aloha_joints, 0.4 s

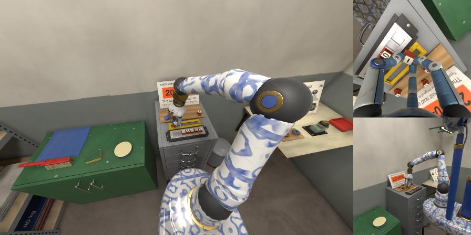R joints 58 23 76 114 -22 55 15, 462 65 82, 10 12 -99, 97 22 13, 14, tips 0 -27 148, 8 5 148, -7 6 147. Torso joints 591. Base. Head -10 48. Camera 18 136 605, 66 -12 -74, -18 -98 0
[1.008, 0.406, 1.332, 1.983, -0.383, 0.954, 0.254, 0.10, 0.000, -0.027, 0.148, 0.008, 0.005, 0.148, -0.007, 0.006, 0.147, 0.591, 0.000, 0.000, 0.000, -0.180, 0.830]

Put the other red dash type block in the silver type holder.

[1.239, 0.295, 1.433, 2.157, -0.242, 0.825, 0.319, 0.00, 0.000, -0.015, 0.144, 0.006, -0.001, 0.145, -0.003, -0.003, 0.144, 0.591, 0.000, 0.000, 0.000, -0.180, 0.829]
